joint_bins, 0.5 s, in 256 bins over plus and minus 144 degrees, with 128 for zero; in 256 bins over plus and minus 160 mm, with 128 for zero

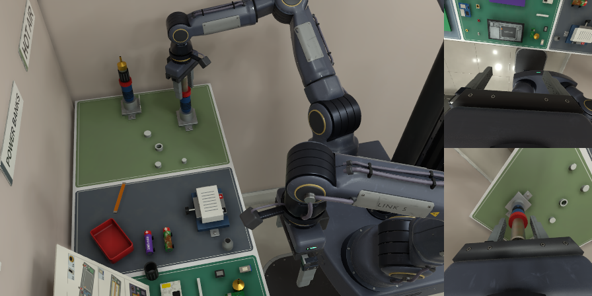R joints 73 37 69 83 -55 82 -139, 428 -490 130, 0 0 -100, 68 74 0, 52. L joints -19 -4 2 95 -19 96 20, 332 216 335, 0 0 -100, 0 -100 0, 110. Torso joints 510. Base. Camera 538 574 1059, -14 -65 -75, -98 21 0

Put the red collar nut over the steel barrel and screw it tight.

129 130 131 128 126 130 107 75 128 128 128 128 128 128 128 255 128 128 128 128
